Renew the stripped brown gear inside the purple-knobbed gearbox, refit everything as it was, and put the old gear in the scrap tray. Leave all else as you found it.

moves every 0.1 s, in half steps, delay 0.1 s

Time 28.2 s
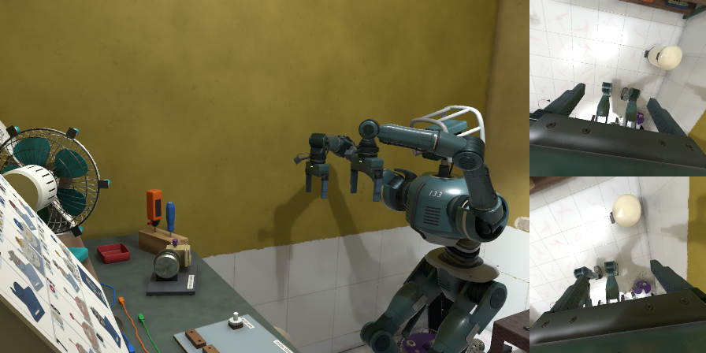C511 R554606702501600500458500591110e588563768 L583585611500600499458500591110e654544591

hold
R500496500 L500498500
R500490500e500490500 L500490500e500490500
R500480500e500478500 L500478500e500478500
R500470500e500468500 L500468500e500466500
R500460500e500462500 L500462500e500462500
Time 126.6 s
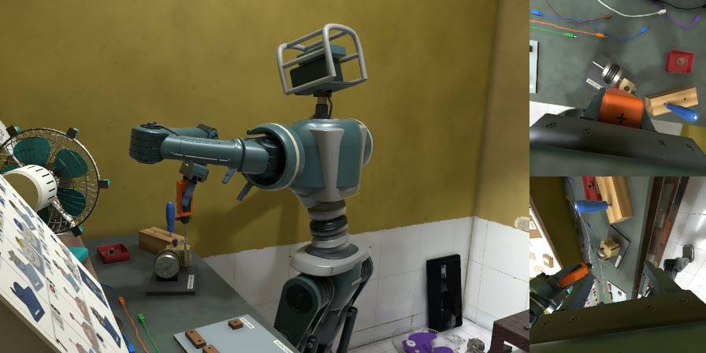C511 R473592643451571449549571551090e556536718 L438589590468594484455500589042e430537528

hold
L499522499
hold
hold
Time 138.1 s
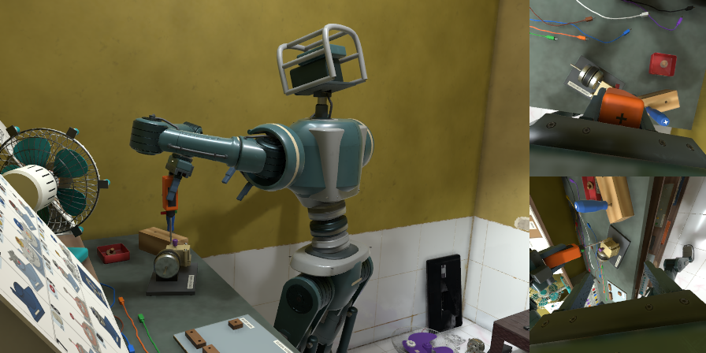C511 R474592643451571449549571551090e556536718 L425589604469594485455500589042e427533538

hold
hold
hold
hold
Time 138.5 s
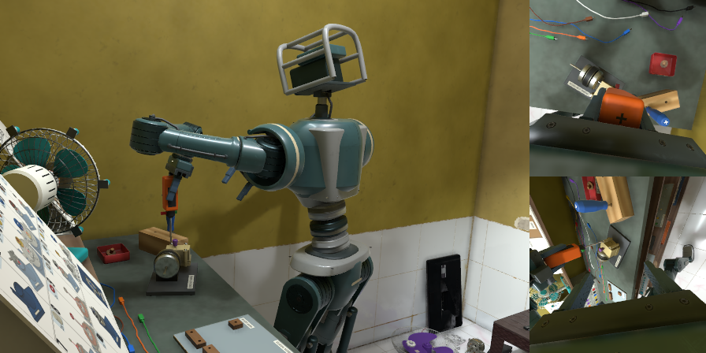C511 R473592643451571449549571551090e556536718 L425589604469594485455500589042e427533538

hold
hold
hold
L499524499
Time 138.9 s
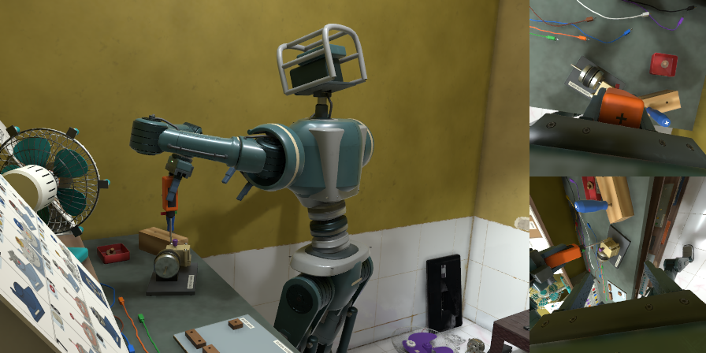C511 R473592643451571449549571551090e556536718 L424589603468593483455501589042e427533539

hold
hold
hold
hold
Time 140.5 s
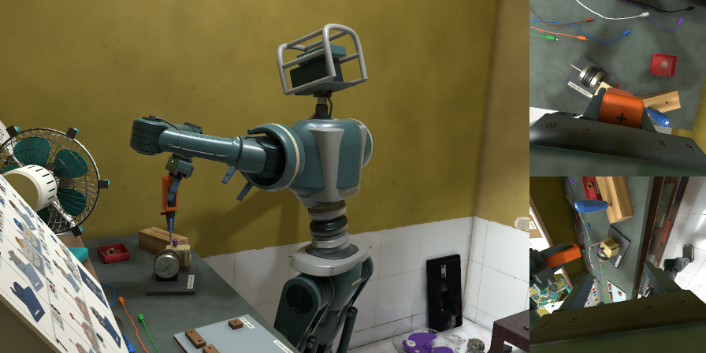C511 R473592643451571449549571551090e556536718 L424589603468593483455500589042e427533539

L499514499
L499504499
L499500499503498497500
L500498500501496499500
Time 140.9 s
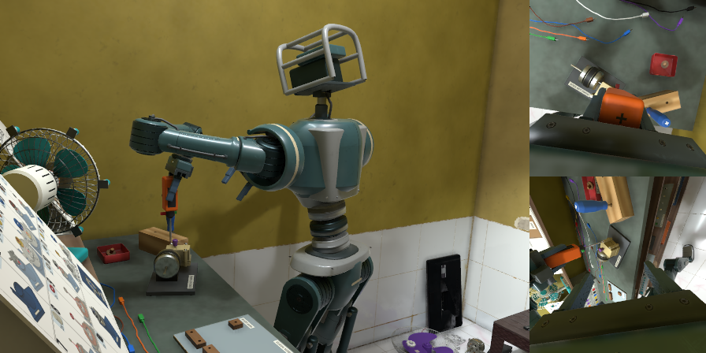C511 R473592643451571449549571551090e556536718 L424589603469593484455500589042e427533538

L500494500500496500500
L500490500500496500500
L501486501501500501500
L501484501
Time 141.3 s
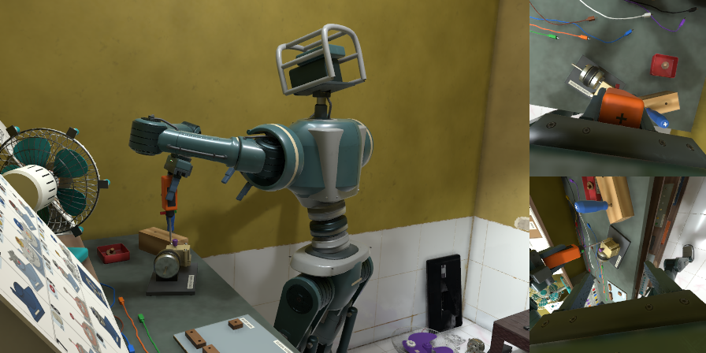C511 R473592643451571449549571551090e556536718 L424588603469594483452500588042e427533538

L500486500500504500500
L500488500500504500500
hold
hold
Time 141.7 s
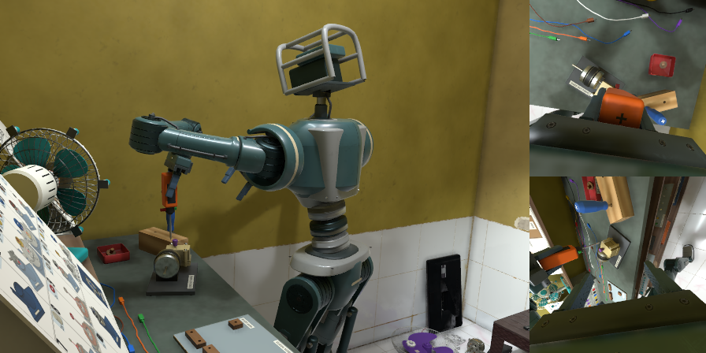C511 R473592643451571449549571551090e556536718 L424585603469594485455499589042e428532538

hold
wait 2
L501504499
L503510500
L503516500
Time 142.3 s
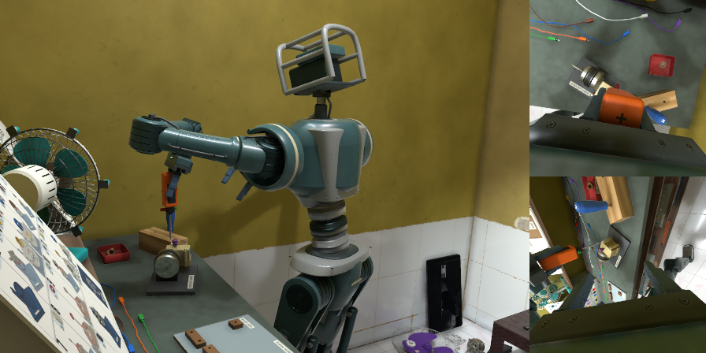C511 R473592643451571449549571551090e556536718 L424587603468594484454500589042e428533538

L503520500
L501522499
L500520500
L499520499
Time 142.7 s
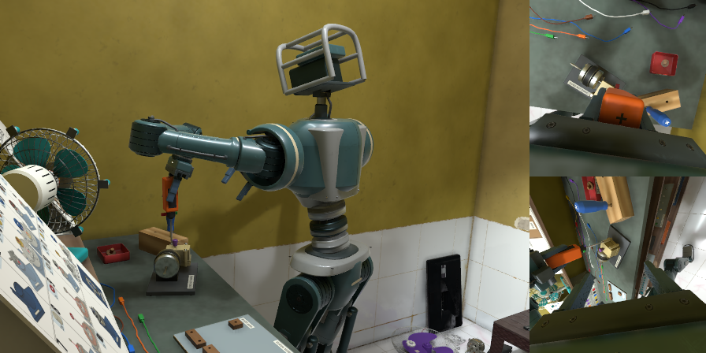C511 R473592643451571449549571551090e556536718 L425590603469594485455499589042e427534538

L499524499
hold
hold
hold
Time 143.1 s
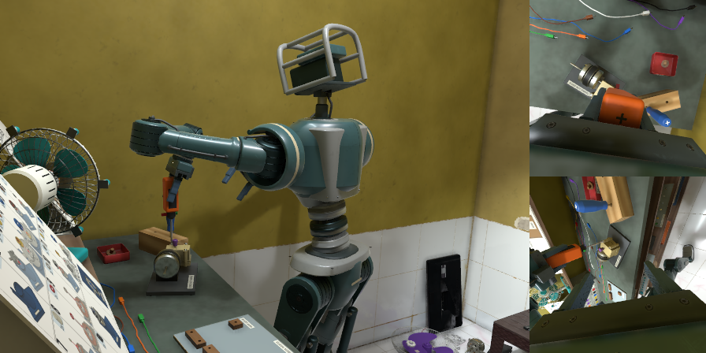C511 R473592643451571449549571551090e556536718 L425590603469594484453499588042e427534538

hold
hold
hold
hold
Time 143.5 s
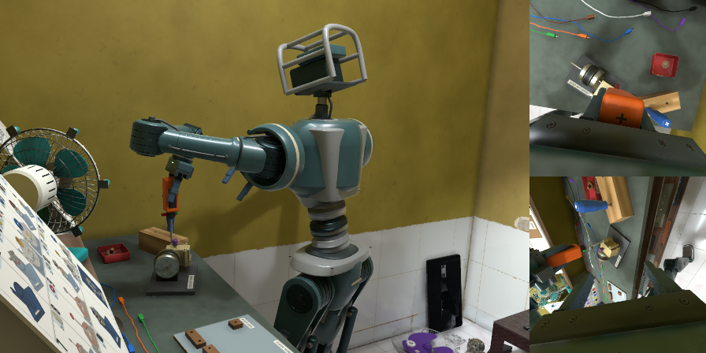C511 R473592643451571449549571551090e556536718 L425590603468594484453499588042e427534539

L497524497
hold
hold
L497524497499504499500
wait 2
L499514499
L499504499
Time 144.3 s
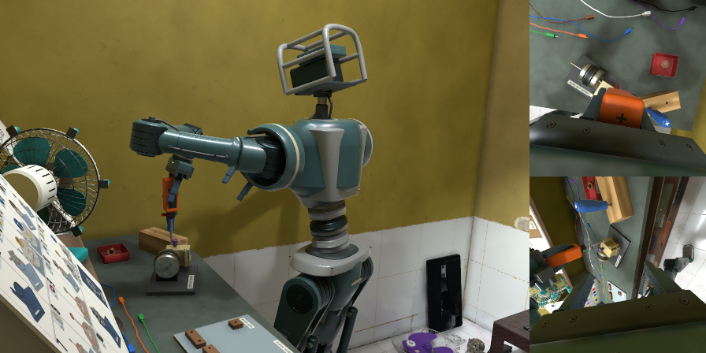C511 R473592643451571449549571551090e556536718 L425590603468594484453499588042e427534538

L497500497499502499500
L499498499499500499500
L499494499500498500500
L499488499499496501500
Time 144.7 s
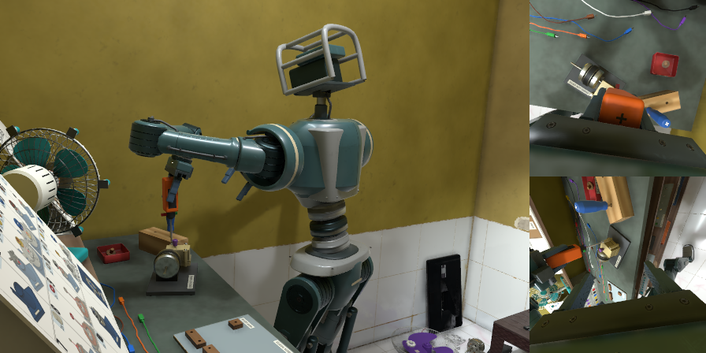C511 R473592643451571449549571551090e556536718 L424590603469594484453499588042e427534538

L499472501499496501500
L495460509499496501500
L481458523500492500500
L466462539500488500500
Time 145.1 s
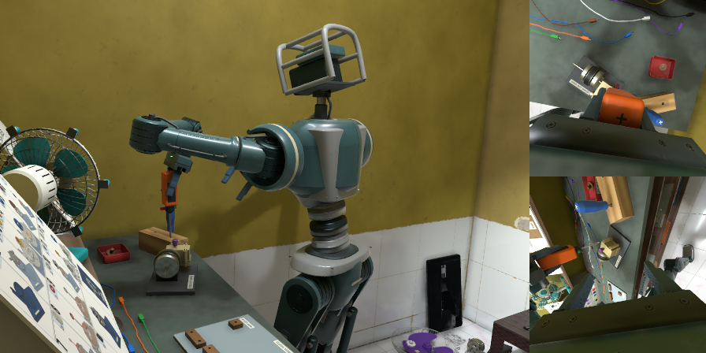C511 R473592643451571449549571551090e556536718 L422583605470594482449500586042e427531541

L450472560500484500500e496480562
L439486574499480501500e497486582
L435496584499476501500e500494596
L439502588500476500500e506502602
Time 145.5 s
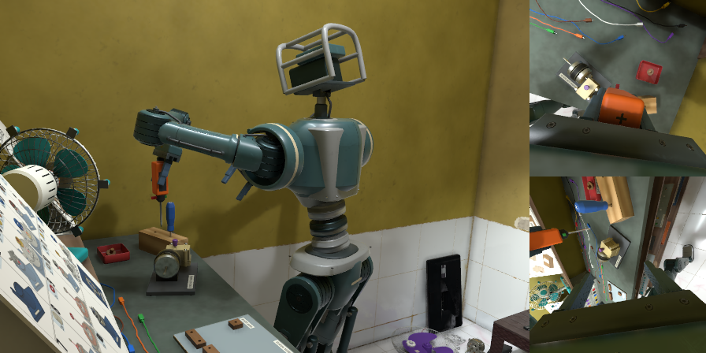C511 R473592643451571449549571551090e556535718 L409579622474593476435501576042e427529557

L449506592501478501500
L461512595500478503500
L475520591500478503500
L483530583500480503500
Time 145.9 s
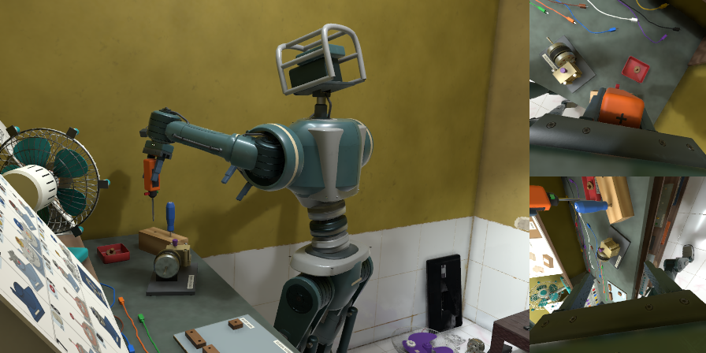C511 R473592643451571449549571551090e556536718 L402582639477593472425501566042e431531581

L491538565500486503500
L496542545501490501500
L499536524
L500526508500498500500
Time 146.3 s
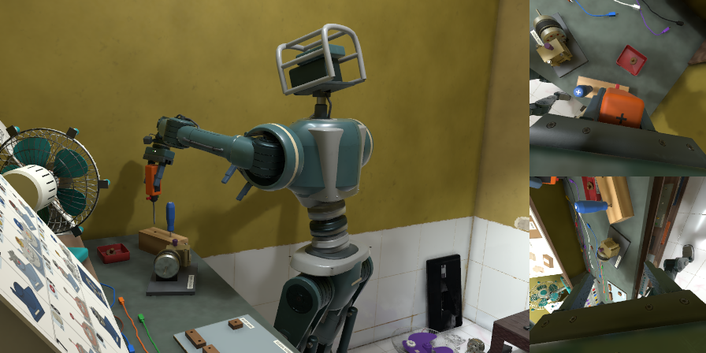C511 R473592644451571449549571551090e556536718 L401590650479593471420500559042e437537594

L501512501
hold
hold
hold
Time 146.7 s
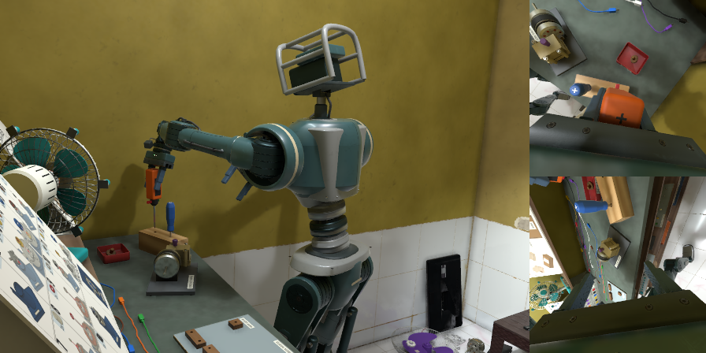C511 R473592643451571449549571551090e556536718 L401592650479593471419500559042e437538595

hold
L501506501
L503516503
L503526503
L501534501501500501500
L500546500
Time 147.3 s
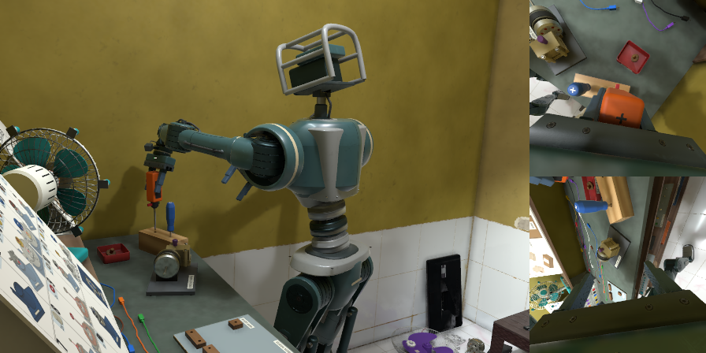C511 R473592643451571449549571551090e556536718 L401596650479593471419500559042e437541595

L500556500
L500554500
L501546501
L501530501
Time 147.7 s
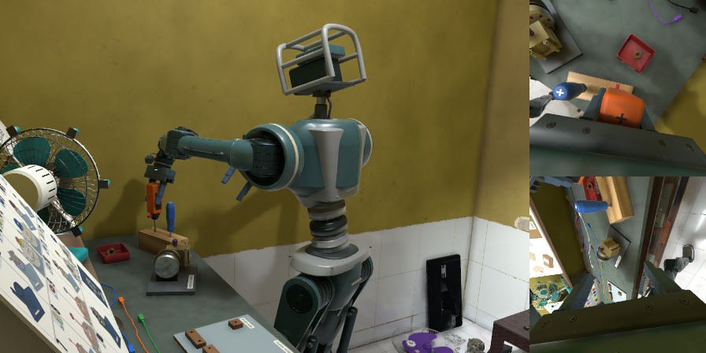C511 R473592643451571449549571551090e556536718 L401609650479593471419500559042e437547596

L500516500500500500528
hold
hold
hold
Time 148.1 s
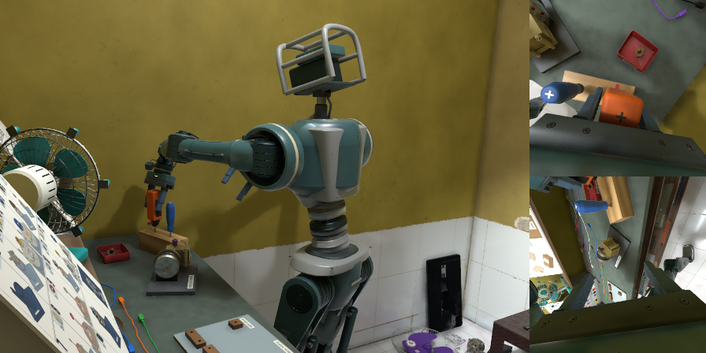C511 R473592643451571449549571551090e556536718 L401611650478593471419500559066e438548596

hold
hold
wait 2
L501490501
L504476504
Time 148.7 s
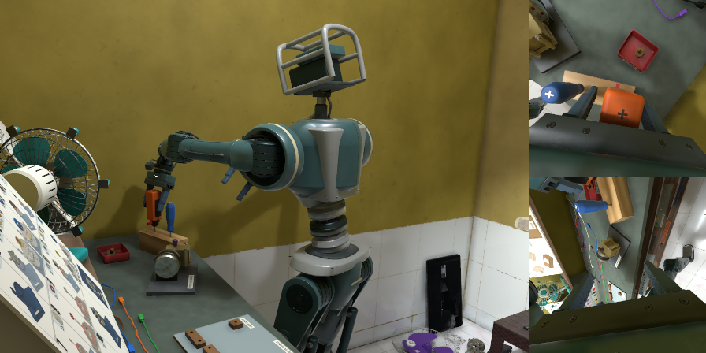C511 R473592643451571449549571551090e556536718 L401610650479593471419500559070e437547596

L507454510
L510436515
L515424519
L523422522
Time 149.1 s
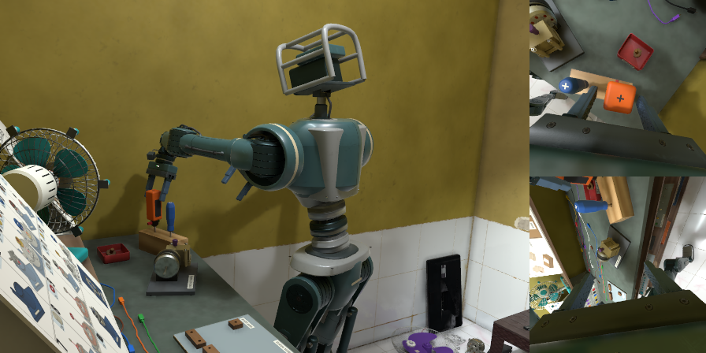C511 R473592643451571449549571551090e556536718 L404595654479593471419500559070e439541598

L536426523
L548434525
L552446527
L549460524
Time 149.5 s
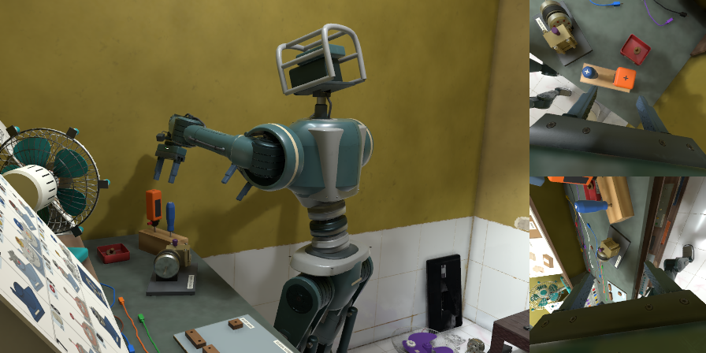C511 R473592643451571449549571551090e556536718 L412583658478593471419500559070e442534601

L536474517
L522484509
L510494504
hold
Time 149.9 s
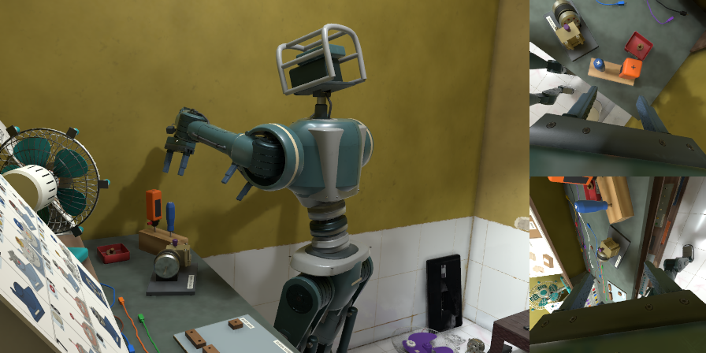C511 R473592643451571449549571551090e556536718 L418579661478593471419500559070e444532603

L500500500
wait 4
L499500499
hold
hold
